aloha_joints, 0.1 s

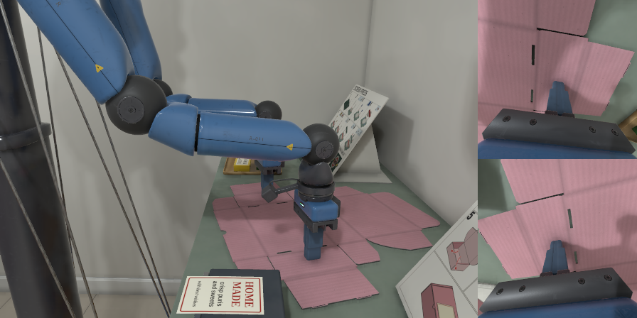R joints -8 24 59 0 -82 -7, 566 -146 15, 1 0 -100, -27 96 -1, 0. L joints -10 9 80 0 -89 25, 481 145 15, 1 -1 -100, -27 96 -1, 0. Torso joints 819. Base. Camera 458 -738 401, -6 95 -31, 100 6 -1
[-0.168, 0.149, 1.404, 0.008, -1.548, 0.439, 0.00, -0.145, 0.415, 1.022, -0.005, -1.430, -0.130, 0.00, 0.819, 0.000, 0.000, 0.000]

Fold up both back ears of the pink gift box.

[-0.138, 0.174, 1.360, 0.000, -1.531, 0.313, 0.00, -0.156, 0.354, 1.106, 0.006, -1.460, -0.023, 0.00, 0.819, 0.000, 0.000, 0.000]
